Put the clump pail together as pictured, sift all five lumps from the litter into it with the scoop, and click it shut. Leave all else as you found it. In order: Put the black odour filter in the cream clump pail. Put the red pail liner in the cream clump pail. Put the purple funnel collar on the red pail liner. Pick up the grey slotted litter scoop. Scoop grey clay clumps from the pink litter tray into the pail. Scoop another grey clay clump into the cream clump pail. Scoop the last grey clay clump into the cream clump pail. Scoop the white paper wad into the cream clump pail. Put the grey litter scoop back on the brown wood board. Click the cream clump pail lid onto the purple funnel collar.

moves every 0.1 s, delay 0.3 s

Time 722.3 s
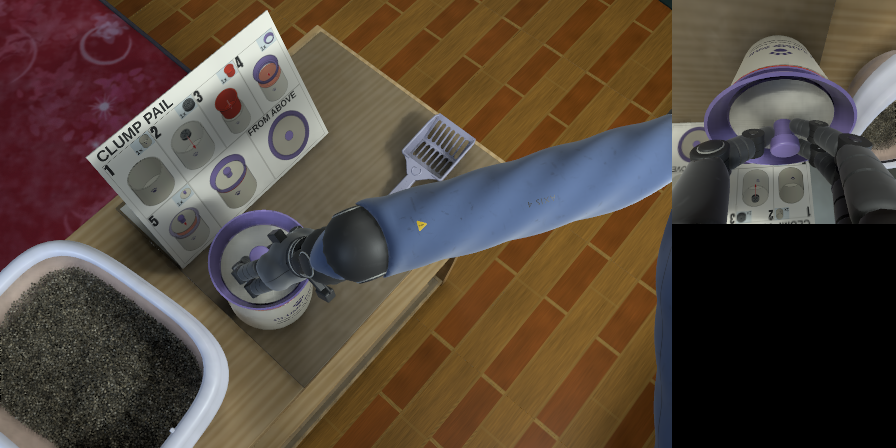C567 R469752339458586530430490429019t500477676i515516675m485523678e609658338

Rt500515494i500493498m500488496
Rt500504499i500498500m500496499
Rt500499500i500501500m500501500
Rt500498500i500503500m500502500
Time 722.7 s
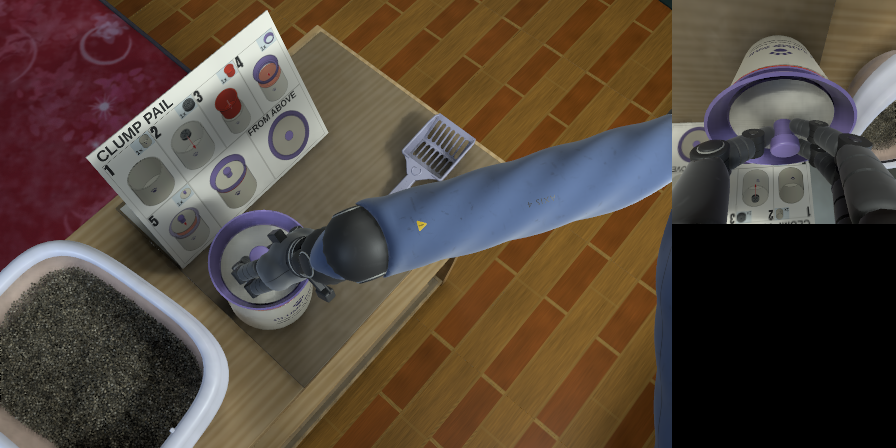C567 R469752339458586530430490429020t500477676i515516675m485523678e609658338

Rt500497499i500504500m500504499
Rt500497500i500506501m500504500
Rt500487500i500519502m500513500
R500500498t500479500i500532502m500519500
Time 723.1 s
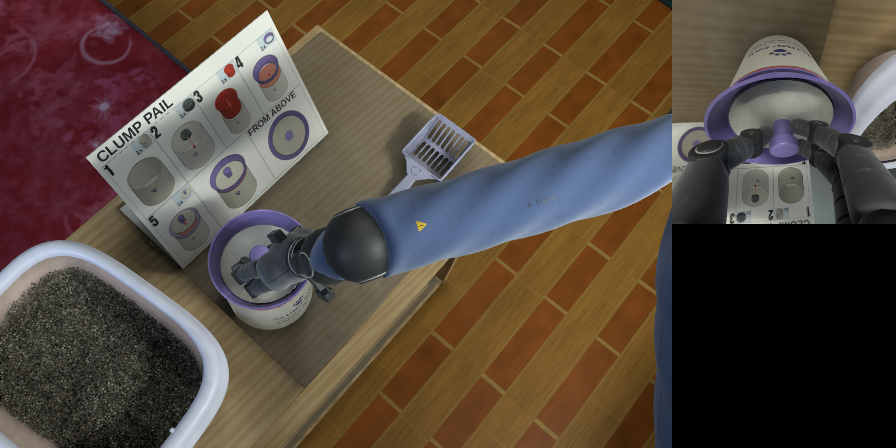C567 R470752339458586530430491429024t500474676i515517675m485525678e609658338

Rt500473500i500537502m500525500
Rt500463499i500539500m500527500
Rt500465498i500520500
Rt500470497i500508500
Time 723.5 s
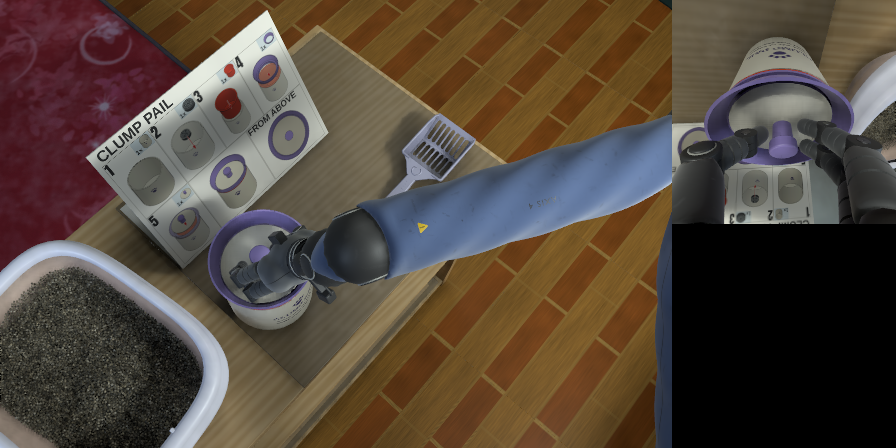C567 R470752338458586530430491429055t500462676i515539677m485539678e609658338

Rt500481497i500498500
Rt500497500
Rt500500501
Rt500502502i500500501
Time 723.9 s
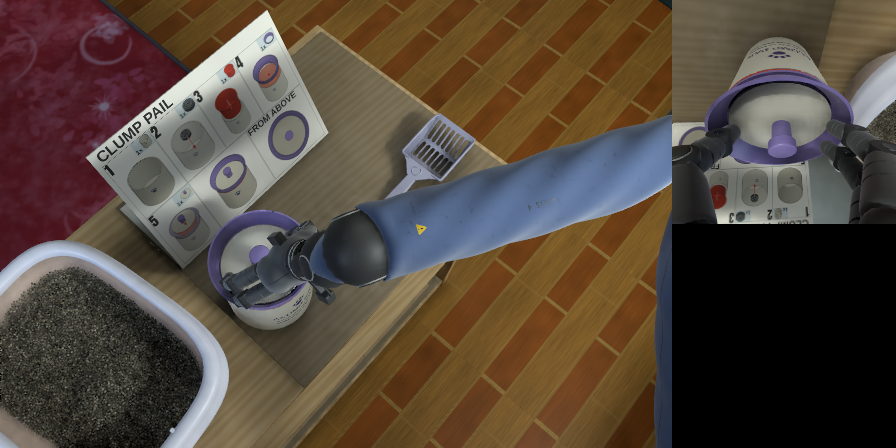C567 R470752338459586530430491429112t500428675i515563678m485562678e608658338

R501497499t500503502
R503485497t500503501
R506473494t500504500e511489494
R508466492t500505500e512485492
